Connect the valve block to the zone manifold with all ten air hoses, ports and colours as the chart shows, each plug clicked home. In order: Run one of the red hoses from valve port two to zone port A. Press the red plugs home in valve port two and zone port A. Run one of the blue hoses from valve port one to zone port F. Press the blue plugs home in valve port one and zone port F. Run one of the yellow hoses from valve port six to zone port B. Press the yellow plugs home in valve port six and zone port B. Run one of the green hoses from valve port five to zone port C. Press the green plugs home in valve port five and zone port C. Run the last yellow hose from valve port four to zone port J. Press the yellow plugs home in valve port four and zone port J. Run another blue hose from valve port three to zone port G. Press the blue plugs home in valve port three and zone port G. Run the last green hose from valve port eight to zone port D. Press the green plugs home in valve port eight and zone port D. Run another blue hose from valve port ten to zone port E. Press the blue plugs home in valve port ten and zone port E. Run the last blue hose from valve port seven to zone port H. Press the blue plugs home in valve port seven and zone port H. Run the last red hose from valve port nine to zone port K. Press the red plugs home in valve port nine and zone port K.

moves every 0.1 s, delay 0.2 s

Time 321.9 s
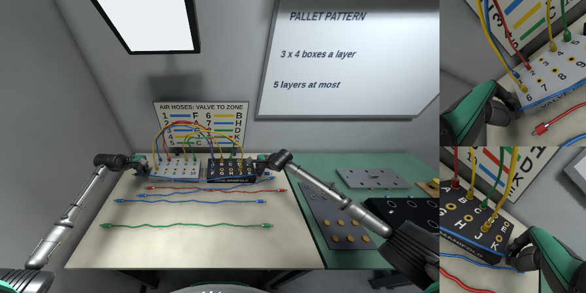C541 R549636364499600501501499600001t515535626i525550626m506553626r490543556l478542551e598581268 L414636363502600501500501400001t515465626i524449626m506447626r490457556l478458551e408591254 E500540

hold
Rt501515496i498496499m500494497r500500501l500500501 Lt501487496i499504498m500504497r500500501l500500501
Rt501504497i499506500m500504498r500500503l501498504 Lt500497498i500494500m500495499r500502504l501502503
Rt500492498i499515500m500513499r500498508l501498506 Lt500508499i500485501m500486499r500502508l501501505
Rt500488498i499513499m500515499r500497508l501498506 Lt500512499i499487499m500485499r500502508l501502504
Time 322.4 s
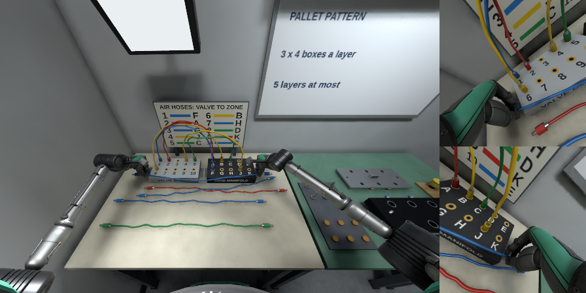C541 R549636364498600501501499600002t515536626i525552626m506554626r490543557l478541552e598581268 L414636363502600501500501400002t515464625i525448626m506446626r490457557l478458552e408591254 E500540

Rt500487499i499516499m500513500r500498506l500499504 Lt500512500i499485499m500487500
Rt500493500i500508500m500506500l500499503 Li500492499m500494500r500501503l500500502
Rr500500502 Lt500502500i500496500m500499500l500500502
hold
Ll500500502
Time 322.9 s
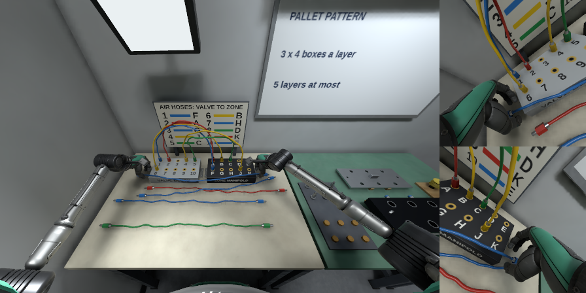C541 R549636364499600501501499600031t515524624i524570625m506570625r490540565l479539559e598581268 L414636363502600501500501400030t515476624i524430625m506430625r490460566l478460557e408591254 E500540

Ll500500501
R500498500 L500498500
R500496500 L500496500500500501500l501501501
R501495500500500497500 L500495500501500504500
R502496500500500492500e499496507 L499496500501501508500
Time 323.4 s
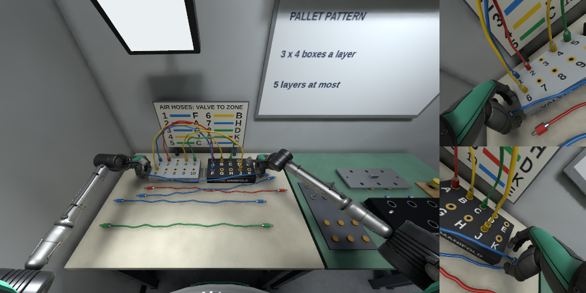C541 R549635364499600501501499600031t515524624i524570626m506570625r490540566l479539560e598581268 L414635363501600501500501400030t515476624i524431625m506431625r490460566l478460559e408591254 E500540

R502498500500499487500 L499498500500501513500
R503501501500499485500 L498500500500501516500
R503503501500499484500 L498502500501501518500
R503503500500499483500 L498503500502501518500
R502502500500498483500 L498503500501501518500
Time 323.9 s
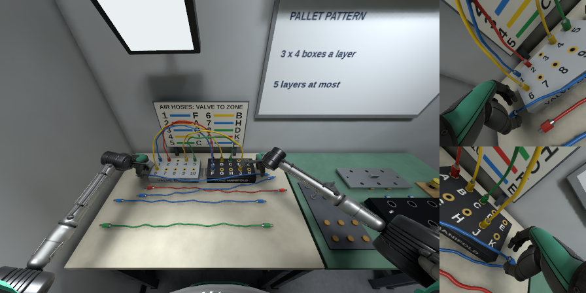C541 R551635364523597502499499600031t515524624i524570626m506570625r490540566l479539560e595580272 L412634363475597503497502400030t515476624i524431625m506431625r490460566l479461560e408591254 E500540

R503503500500498483500 L498503500501501518500
R504503500500499483500 L498502501501501518500
R504503501500499482500 L498503500501501518500
R503503500500499483500 L498503500501501518500
R503503500500499483500 L497504500501501518500
